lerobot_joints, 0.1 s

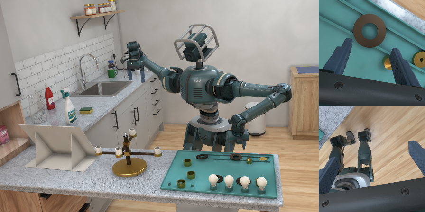R joints 154 55 -115 108 -48 108 -128, 330 -261 438, 0 0 -100, 0 -100 0, 110. L joints 81 105 -103 128 -81 84 -113, 191 380 92, -31 -25 -92, -72 69 6, 60. Torso joints 425. Base. Camera 1594 1310 920, -64 -70 -32, -72 69 -9
{"right_j1.pos": 153.6, "right_j2.pos": 55.2, "right_j3.pos": -114.6, "right_j4.pos": 107.9, "right_j5.pos": -48.2, "right_j6.pos": 107.6, "right_j7.pos": -128.5, "right_grip.pos": 100, "left_j1.pos": 81.4, "left_j2.pos": 104.7, "left_j3.pos": -102.8, "left_j4.pos": 128.1, "left_j5.pos": -80.6, "left_j6.pos": 83.7, "left_j7.pos": -112.9, "left_grip.pos": 55, "t1.pos": 425.3, "forward.pos": 0.0, "left.pos": 0.0, "turn_left.pos": 0.0}

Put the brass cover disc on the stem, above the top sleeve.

{"right_j1.pos": 153.4, "right_j2.pos": 55.5, "right_j3.pos": -114.8, "right_j4.pos": 108.5, "right_j5.pos": -48.4, "right_j6.pos": 107.2, "right_j7.pos": -128.3, "right_grip.pos": 100, "left_j1.pos": 80.3, "left_j2.pos": 111.4, "left_j3.pos": -106.7, "left_j4.pos": 123.0, "left_j5.pos": -82.6, "left_j6.pos": 86.4, "left_j7.pos": -134.2, "left_grip.pos": 55, "t1.pos": 428.0, "forward.pos": 0.0, "left.pos": 0.0, "turn_left.pos": 0.0}
